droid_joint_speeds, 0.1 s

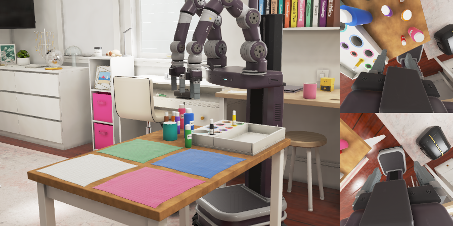R joints -16 11 27 122 0 20 16, 332 -111 160, 0 0 -100, 0 -100 0, 94. L joints -2 12 30 111 -2 27 -8, 378 180 166, 0 1 -100, -20 -98 -1, 53. Torso joints 662. Base. Camera 1255 1928 465, -39 -90 -19, -92 40 -2

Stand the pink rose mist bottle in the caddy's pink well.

[0.00, -0.01, 0.00, 0.01, 0.00, -0.01, 0.01, 0.00, -0.36, 0.21, -0.09, -0.29, 0.00, 0.17, 0.01, 0.43, 0.000, 0.000, 0.000, 0.00]
